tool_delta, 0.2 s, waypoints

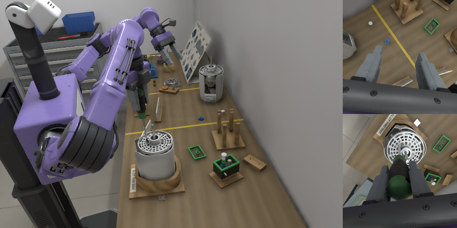R -135 419 711, 1 100 1, 54 -1 84, 33. L -25 448 1111, 45 82 -36, -62 1 -78, 58. Base. Camera 763, -5 55 83, 100 9 0

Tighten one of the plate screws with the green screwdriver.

R500500506500499582467 L500500500
